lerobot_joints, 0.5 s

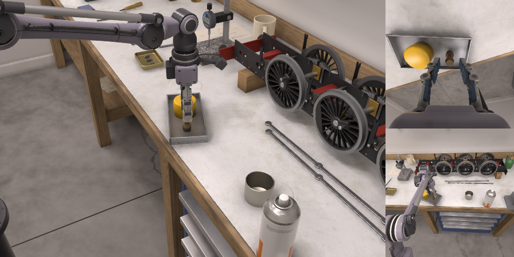R joints -5 36 107 0 90 27, 553 47 71, 0 0 -100, -38 -93 0, 45. Camera 179 -702 654, 37 70 -61, 88 -47 -2
{"j1.pos": -4.8, "j2.pos": 35.6, "j3.pos": 107.3, "j4.pos": 0.2, "j5.pos": 90.3, "j6.pos": 27.1, "grip.pos": 43}

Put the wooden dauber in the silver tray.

{"j1.pos": -4.8, "j2.pos": 33.1, "j3.pos": 99.9, "j4.pos": 0.2, "j5.pos": 90.3, "j6.pos": 27.1, "grip.pos": 43}
